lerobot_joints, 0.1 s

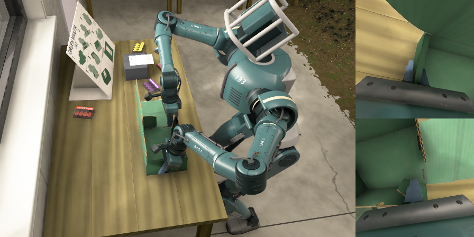R joints 106 17 -104 108 -77 70 -94, 373 18 50, 0 13 -99, 3 -99 -13, 0. L joints 111 56 -120 126 70 -66 75, 441 223 22, 38 1 -92, 1 -100 0, 9. Torso joints 264. Base. Camera 556 978 1111, -15 -67 -73, -98 19 3
{"right_j1.pos": 105.9, "right_j2.pos": 17.2, "right_j3.pos": -103.6, "right_j4.pos": 107.8, "right_j5.pos": -77.4, "right_j6.pos": 69.6, "right_j7.pos": -94.4, "right_grip.pos": 0, "left_j1.pos": 111.4, "left_j2.pos": 56.3, "left_j3.pos": -120.2, "left_j4.pos": 126.0, "left_j5.pos": 69.9, "left_j6.pos": -66.0, "left_j7.pos": 74.6, "left_grip.pos": 8, "t1.pos": 264.5, "forward.pos": 0.0, "left.pos": 0.0, "turn_left.pos": 0.0}

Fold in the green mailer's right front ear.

{"right_j1.pos": 106.4, "right_j2.pos": 14.8, "right_j3.pos": -103.4, "right_j4.pos": 108.2, "right_j5.pos": -77.2, "right_j6.pos": 69.0, "right_j7.pos": -91.8, "right_grip.pos": 0, "left_j1.pos": 110.7, "left_j2.pos": 56.3, "left_j3.pos": -120.7, "left_j4.pos": 126.3, "left_j5.pos": 67.2, "left_j6.pos": -65.3, "left_j7.pos": 76.2, "left_grip.pos": 7, "t1.pos": 263.3, "forward.pos": -0.1, "left.pos": 0.0, "turn_left.pos": 0.0}
